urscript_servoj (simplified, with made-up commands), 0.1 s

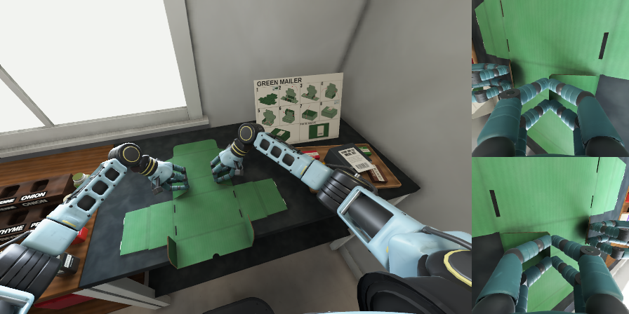R joints 50 23 -51 67 79 -75 -64, 558 -61 52, 0 57 -82, -1 82 57, 0, tips 19 -4 129, 19 7 130, -19 7 131, -19 -4 129. L joints 49 24 -51 67 80 -74 -63, 556 65 51, 0 -57 -82, -1 82 -57, 0, tips 18 2 129, 19 -8 131, -19 -6 130, -19 5 130. Torso joints 712. Base. Head -15 47. Camera 133 -20 611, 66 -18 -73, -26 -97 0
right: servoj([0.8657, 0.3959, -0.8827, 1.1635, 1.3842, -1.3046, -1.1200])
right: rq_move(255)
right: set_thumb([0.019, -0.004, 0.129])
right: set_index([0.019, 0.007, 0.130])
right: set_middle([-0.019, 0.007, 0.131])
right: set_ring([-0.019, -0.004, 0.129])
left: servoj([0.8620, 0.4149, -0.8922, 1.1778, 1.3966, -1.2935, -1.1009])
left: rq_move(255)
left: set_thumb([0.018, 0.002, 0.129])
left: set_index([0.019, -0.008, 0.131])
left: set_middle([-0.019, -0.006, 0.130])
left: set_ring([-0.019, 0.005, 0.130])
set_torso([0.712])
set_base([0.000, 0.000, 0.0000])
set_head([-0.2608, 0.8202])

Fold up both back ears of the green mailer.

right: servoj([0.8446, 0.3484, -0.9005, 1.1020, 1.3604, -1.2522, -1.1501])
right: set_thumb([0.019, 0.008, 0.123])
right: set_index([0.019, -0.014, 0.118])
right: set_middle([-0.019, -0.017, 0.118])
right: set_ring([-0.019, 0.014, 0.119])
left: servoj([0.8407, 0.3672, -0.9092, 1.1152, 1.3716, -1.2411, -1.1320])
left: set_thumb([0.018, -0.007, 0.124])
left: set_index([0.019, 0.011, 0.121])
left: set_middle([-0.019, 0.011, 0.121])
left: set_ring([-0.019, -0.011, 0.121])
set_base([0.000, 0.000, 0.0001])
